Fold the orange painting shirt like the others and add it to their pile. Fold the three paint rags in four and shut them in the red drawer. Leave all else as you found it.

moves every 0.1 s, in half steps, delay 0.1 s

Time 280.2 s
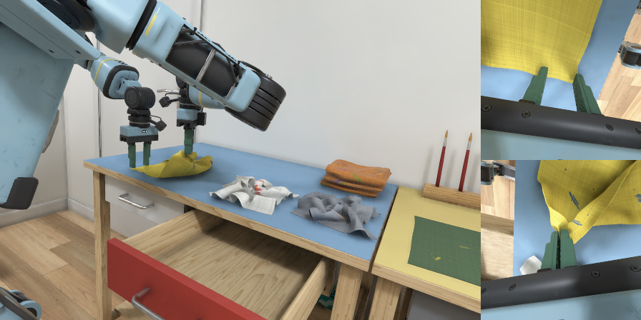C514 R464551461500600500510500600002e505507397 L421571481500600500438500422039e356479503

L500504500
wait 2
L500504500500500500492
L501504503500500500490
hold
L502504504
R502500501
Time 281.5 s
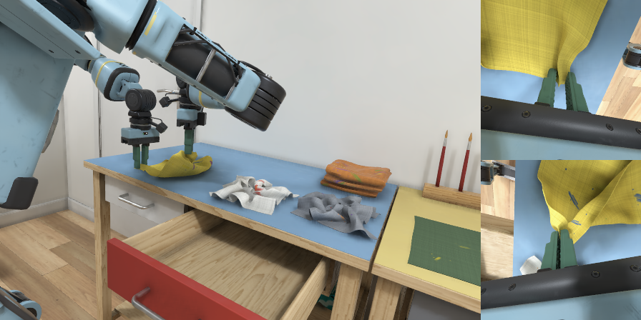C514 R464551461500600500510500600002e505507397 L421572481500600500438500422010e356480502

L501504503500500500495
L501504503
L501504503
hold
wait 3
R500498500500506500500 L501496503e504490500
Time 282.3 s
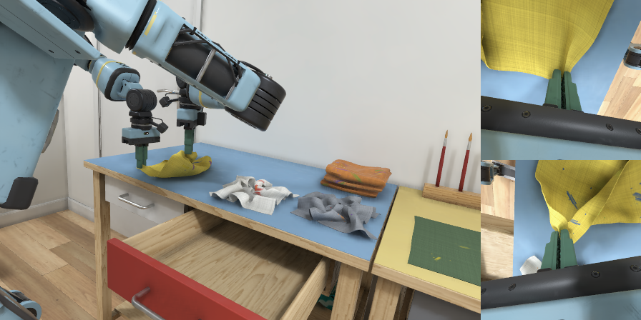C514 R464551461500600500510500600002e505507397 L422572482500600500438500422003e357480502

R500498500500510500500 L501488503
R500496500500512500500 L502482501
R499494502500512500500 L501478503
R497490501499520502500 L499464513
R499484502500528500500 L496448526
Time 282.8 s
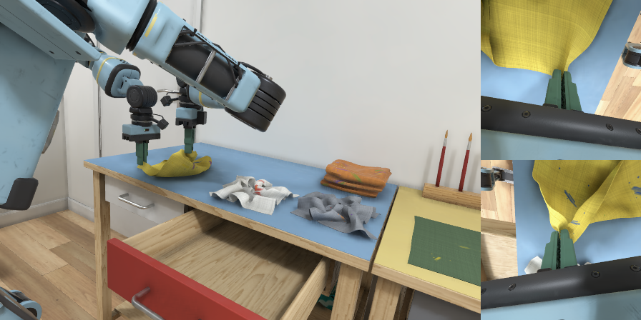C514 R464550461500600500518500598002e504507397 L422569482500600500438500422003e356477503

R500480500500532500500e505484503 L493440531
R498480499500532500500e510474504 L493440531
R500480500500532500500e507478504 L496438530
R499482502500532500500e506480506 L496440530
R499480502500532500500e507476507 L496440530
